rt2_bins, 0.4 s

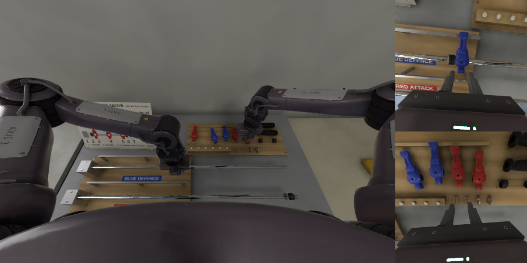R 487 -240 91, -4 0 -100, 8 -100 0, 31. L 318 86 118, 0 0 -100, 1 -100 0, 32. Base. Head 0 56. Camera 127 0 711, 56 0 -83, 0 -100 0

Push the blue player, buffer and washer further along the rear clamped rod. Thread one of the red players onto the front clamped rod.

0 149 88 104 127 129 129 184 128 127 128 128 128 128 182 128 128 128 128 128
